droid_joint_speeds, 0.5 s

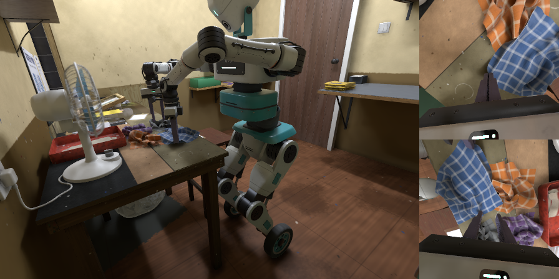R joints 82 66 -81 115 88 -93 -19, 404 -303 844, -1 0 -100, 92 -38 -1, 40. L joints 104 -8 -117 82 109 -64 51, 401 -89 784, 0 0 -100, -53 -85 0, 2. Torso joints 281. Base. Camera 714 744 1134, -47 -79 -38, -84 53 -6

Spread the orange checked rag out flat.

[0.01, -0.16, 0.01, 0.03, 0.00, -0.03, 0.48, 0.69, 0.19, 0.31, -0.04, 0.49, -0.02, 0.07, 0.11, 0.97, -0.004, 0.000, 0.000, 0.000]
